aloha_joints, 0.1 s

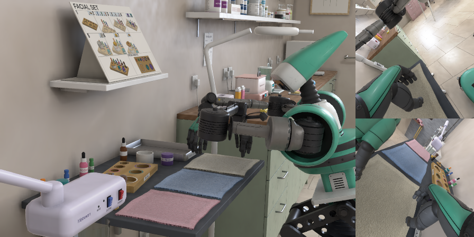R joints 102 52 -79 92 -66 72 128, 563 -147 834, 1 0 -100, 4 100 0, 51, tips 15 14 124, 21 80 125, 4 80 125, -12 80 122, -28 82 109. L joints 113 21 -89 115 94 -54 2, 374 -132 846, 1 1 -100, 3 100 1, 48, tips 15 -16 124, 21 -79 125, 4 -79 125, -12 -80 122, -27 -82 109. Torso joints 112. Base. Camera -70 1785 1343, 35 -92 -18, -93 -36 2
[1.980, 0.375, -1.557, 2.006, 1.632, -0.938, 0.041, 0.50, 0.015, -0.016, 0.124, 0.021, -0.079, 0.125, 0.004, -0.079, 0.125, -0.012, -0.080, 0.122, -0.027, -0.082, 0.109, 1.782, 0.911, -1.375, 1.603, -1.145, 1.258, 2.235, 0.53, 0.015, 0.014, 0.124, 0.021, 0.080, 0.125, 0.004, 0.080, 0.125, -0.012, 0.080, 0.122, -0.028, 0.082, 0.109, 0.112, 0.000, 0.000, 0.000]

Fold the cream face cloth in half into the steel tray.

[1.954, 0.368, -1.583, 2.007, 1.590, -0.914, 0.049, 0.52, 0.015, -0.014, 0.124, 0.021, -0.080, 0.125, 0.004, -0.079, 0.125, -0.012, -0.080, 0.122, -0.027, -0.081, 0.109, 1.764, 0.913, -1.380, 1.605, -1.153, 1.241, 2.223, 0.52, 0.015, 0.015, 0.124, 0.021, 0.080, 0.125, 0.004, 0.080, 0.125, -0.012, 0.079, 0.122, -0.027, 0.082, 0.109, 0.112, 0.000, 0.000, 0.000]
